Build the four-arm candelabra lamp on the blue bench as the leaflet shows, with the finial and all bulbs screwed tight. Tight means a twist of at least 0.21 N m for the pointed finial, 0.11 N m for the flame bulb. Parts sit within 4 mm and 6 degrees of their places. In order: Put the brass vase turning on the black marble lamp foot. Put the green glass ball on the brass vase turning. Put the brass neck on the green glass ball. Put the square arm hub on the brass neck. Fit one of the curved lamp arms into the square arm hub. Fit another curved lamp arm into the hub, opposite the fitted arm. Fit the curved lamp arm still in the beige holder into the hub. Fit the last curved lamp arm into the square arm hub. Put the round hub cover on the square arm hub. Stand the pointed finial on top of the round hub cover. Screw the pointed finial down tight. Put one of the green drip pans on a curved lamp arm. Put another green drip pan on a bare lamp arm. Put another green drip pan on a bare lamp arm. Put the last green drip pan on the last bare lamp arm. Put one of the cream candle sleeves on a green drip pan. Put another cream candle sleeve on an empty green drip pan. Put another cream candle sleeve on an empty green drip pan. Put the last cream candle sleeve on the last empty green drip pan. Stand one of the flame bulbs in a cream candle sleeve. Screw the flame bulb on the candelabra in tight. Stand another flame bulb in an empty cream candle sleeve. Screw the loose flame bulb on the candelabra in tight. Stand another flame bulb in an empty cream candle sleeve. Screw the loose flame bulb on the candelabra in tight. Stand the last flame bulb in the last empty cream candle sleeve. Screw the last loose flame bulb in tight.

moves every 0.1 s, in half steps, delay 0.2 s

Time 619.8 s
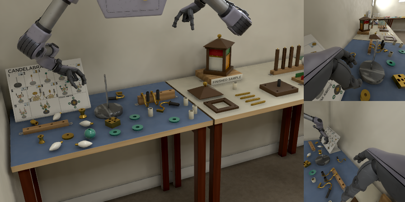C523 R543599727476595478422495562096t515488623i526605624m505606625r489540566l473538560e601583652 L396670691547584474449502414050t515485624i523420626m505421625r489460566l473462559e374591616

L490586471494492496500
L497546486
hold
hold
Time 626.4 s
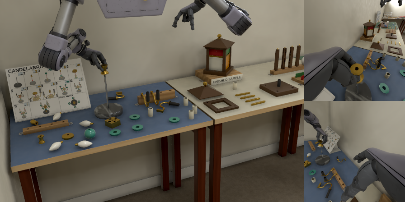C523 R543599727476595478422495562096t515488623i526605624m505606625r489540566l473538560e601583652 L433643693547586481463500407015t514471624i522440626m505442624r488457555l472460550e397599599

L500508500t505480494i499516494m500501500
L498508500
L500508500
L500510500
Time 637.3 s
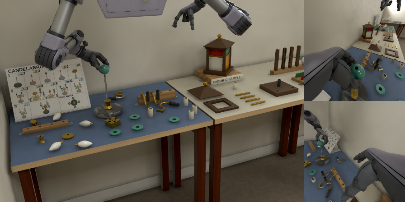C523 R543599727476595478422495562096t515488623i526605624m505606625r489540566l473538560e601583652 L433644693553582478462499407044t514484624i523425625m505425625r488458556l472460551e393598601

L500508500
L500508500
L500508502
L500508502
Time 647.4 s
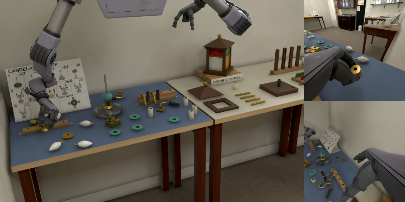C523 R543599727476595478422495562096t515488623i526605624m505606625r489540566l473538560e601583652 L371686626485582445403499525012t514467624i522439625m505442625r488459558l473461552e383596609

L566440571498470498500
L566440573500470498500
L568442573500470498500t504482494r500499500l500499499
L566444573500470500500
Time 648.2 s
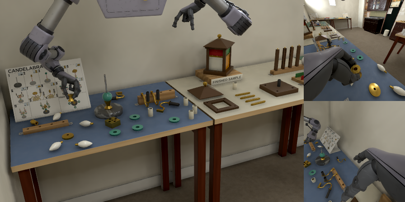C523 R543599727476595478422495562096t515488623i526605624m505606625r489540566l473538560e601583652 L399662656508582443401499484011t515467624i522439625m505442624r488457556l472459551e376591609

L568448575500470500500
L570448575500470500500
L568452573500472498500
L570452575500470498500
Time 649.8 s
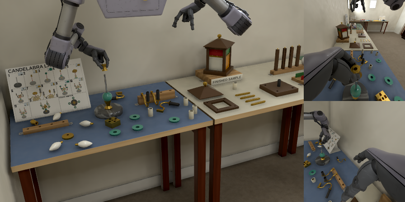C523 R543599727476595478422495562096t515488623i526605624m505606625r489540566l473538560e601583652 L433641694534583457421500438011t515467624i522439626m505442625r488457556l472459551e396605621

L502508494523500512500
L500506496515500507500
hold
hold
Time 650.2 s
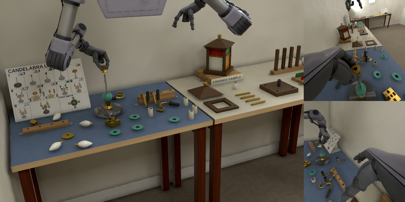C523 R543599727476595478422495562096t515488623i526605624m505606625r489540566l473538560e601583652 L433643693528591469421503439011t516467624i522439626m505443625r488457556l472459551e399605614

hold
L500504500502500502500
L500508500506500504500
L502510500
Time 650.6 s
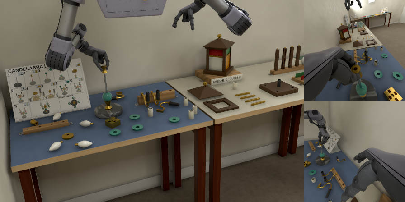C523 R543599727476595478422495562096t515488623i526605624m505606625r489540566l473538560e601583652 L433643693527591470421504439011t516467624i522439626m505443625r488457556l472459551e399605614

L500508500
L498508500
L500506500
L500508500
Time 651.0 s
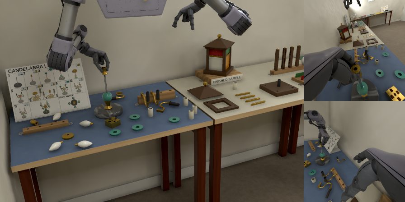C523 R543599727476595478422495562096t515488623i526605624m505606625r489540566l473538560e601583652 L433645693527592472421504439011t516467624i522439626m505443625r488457556l472459551e401605613

L500508500
L500510500
L500510500
L500508500
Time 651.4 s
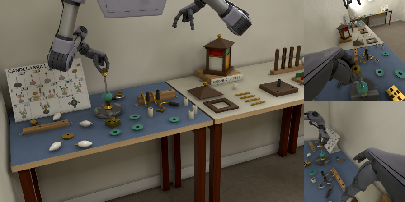C523 R543599727476595478422495562096t515488623i526605624m505606625r489540566l473538560e601583652 L433647693527592472421504439011t516467624i522439626m505443625r488457556l472459551e401605613

L500508500
hold
hold
hold
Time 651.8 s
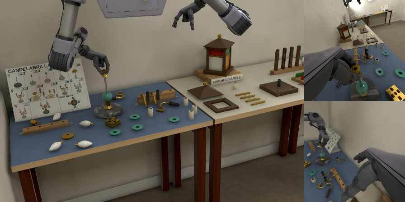C523 R543599727476595478422495562096t515488623i526605624m505606625r489540566l473538560e601583652 L433649693527592472421504439011t516467624i522439626m505443625r488457556l472459551e402606613

L500542500500500498500
L500584500
L500604500498500498500
L500594502500500498500
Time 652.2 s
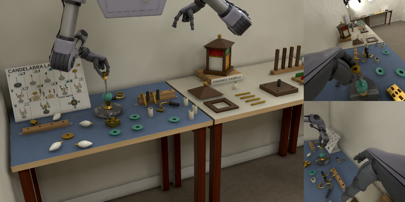C523 R543599727476595478422495562096t515488623i526605624m505606625r489540566l473538560e601583652 L433657693528592472421505439011t516467625i522439626m505443625r488457556l472459551e405607614

L500566500500500498500
L500534500
L500512500
hold
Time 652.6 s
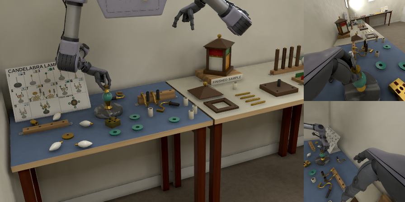C523 R543599727476595478422495562096t515488623i526605624m505606625r489540566l473538560e601583652 L433672693529591471421505439011t516467625i522439626m505443625r488457556l472459551e409608618

hold
Lt501490497i499506498m500502499
Lt500501500i500501500m500501500
Li500499500m500499500
hold
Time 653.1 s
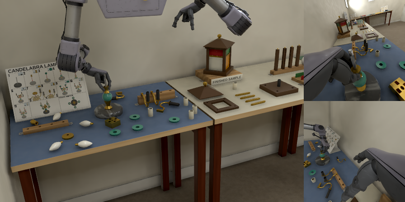C523 R543599727476595478422495562096t515488623i526605624m505606625r489540566l473538560e601583652 L433672693529591471421505439013t516469625i522439626m505443625r488457556l472459551e409608618

Lt500500499i500499500m500498500
Lt500501500i500499500m500498500
Lt500505500i500495500m500494500
Lt500508500i501492499m500490500r500502504l500501504
Lt499509500i501490500m500488501r500503506
L494500502t499510500i501490500m500488501r500503507l500501504
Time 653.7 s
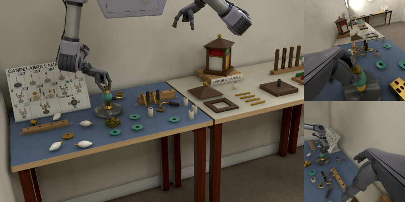C523 R543599727476595478422495562096t515488623i526605624m505606625r489540566l473538560e601583652 L433672693529591471421505439021t516472625i522435626m505438624r488457556l472459551e409608618

L463506515t499510500i501490500m500488501r500501506l500501504
L428512524498498500500t500511500i501490500m500488500l500501504
L406514501496496500500t500511500i501489500m500488500l500501503
L405514465496494498500t500512500i501489500m500489500r500500501l500501502
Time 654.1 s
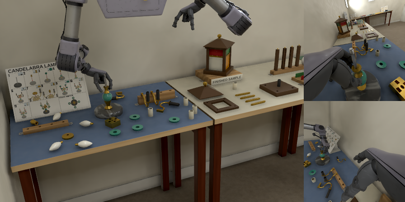C523 R543599727476595478422495562096t515488623i526605624m505606625r489540566l473538560e601583652 L428673695529591471421505439047t515484625i523422625m505423626r489460564l473461556e403607621

L422518428496494498500i501492500m500492500
L447520412496494498500
L482524399496494498500
L510528395494494498500
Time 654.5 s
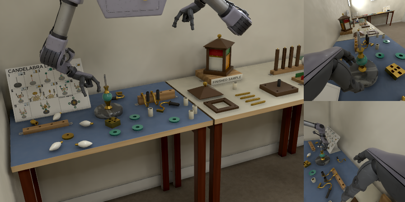C523 R543599727476594478422495562096t515488623i526605624m505606625r489540566l473538560e601583652 L411676686531590469424504436072t515497625i524410626m505410626r489460566l473462559e387600614

L543528406494494498500
L564528417496494498500
L583528433496494498500
L595530453496496498500
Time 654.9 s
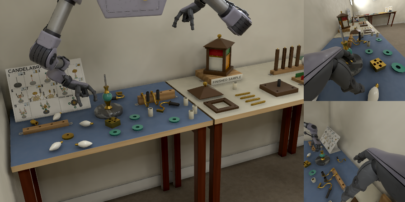C523 R543599727476594478422495562096t515488623i526605624m505606625r489540566l473538560e601583652 L415682666533588467427502432074t515498625i524409626m505409625r489460566l473462559e391596599

L603528480496496500500
L602524494494496500500
L564514503
L524506504
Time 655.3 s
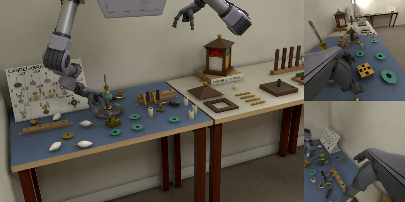C523 R543599727476595478422495562096t515488623i526605624m505606625r489540566l473538560e601583652 L435688657535587466429501429074t515498625i524409626m505409625r489460566l473462559e412601594

L498500500500500500500
hold
hold
L506532496
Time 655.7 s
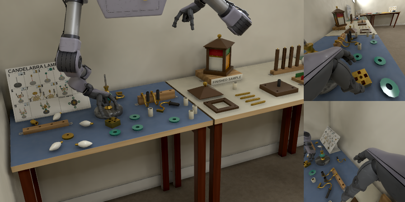C523 R543599727476595478422495562096t515488623i526605624m505606625r489540566l473538560e601583652 L441689657535587465430500429074t515498625i524409626m505409625r489460566l473462559e415602594

L511562489
L515564489
L509548491
L506530494
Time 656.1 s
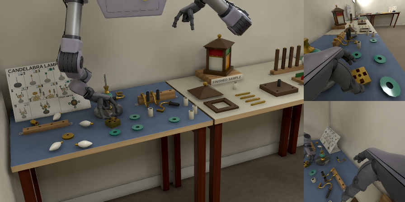C523 R543599727476595478422495562096t515488623i526605624m505606625r489540566l473538560e601583652 L442697656536586465430500429074t515498625i524409626m505409625r489460566l473462559e418604599

L504520496
hold
hold
hold
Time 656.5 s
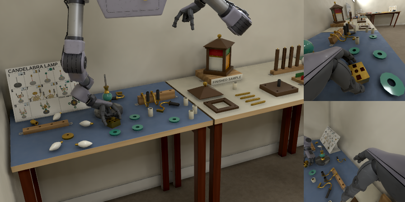C523 R543599727476595478422495562096t515488623i526605624m505606625r489540566l473538560e601583652 L444703655536587465430500429074t515498625i524409626m505409625r489460566l473462559e419605601

hold
Lt500497500i500503500m500503500
Lt500494500i499506500m500507500
Lt500491500i499509500m500510500
Lt500489500i499510500m500511500
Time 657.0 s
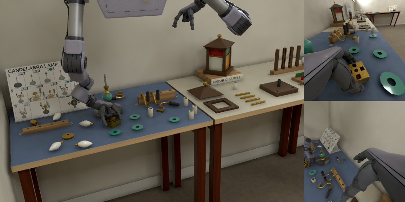C523 R543599727476595478422495562096t515488623i526605624m505606625r489540566l473538560e601583652 L444703655535587465430500429068t515495625i524412626m505412625r489460566l473462559e419605601

Lt500489500i499511500m500511500
Lt500502500i500505500m500501500
Lt501492499m500504498
Lt502481498i500507499m500508498r500500497l500500498
Lt502471495i499511498m500512497
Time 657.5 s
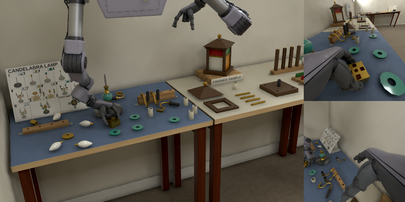C523 R543599727476595478422495562096t515488623i526605624m505606625r489540566l473538560e601583652 L444703655535587465430500429055t515491625i523421626m505420626r489460566l473462559e419605601

Lt502473496r500500497l500500497
Lt502472495i499514498m500514497r500500497
Ll500500498
Lr500500497l500500498
hold
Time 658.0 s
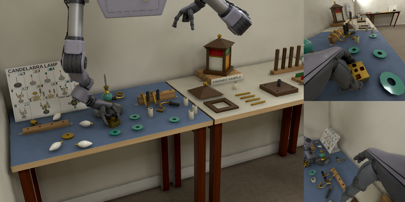C523 R543599727476595478422495562096t515488623i526605624m505606625r489540566l473538560e601583652 L444703655535587465430500429052t514488624i523421625m505421625r489460561l473462555e419605601

Lr500499497l500499498
L500476502
L500432502500504500500r500499498l500499498
L498400506500508500500
L495390516500512500500r500499499l500499498
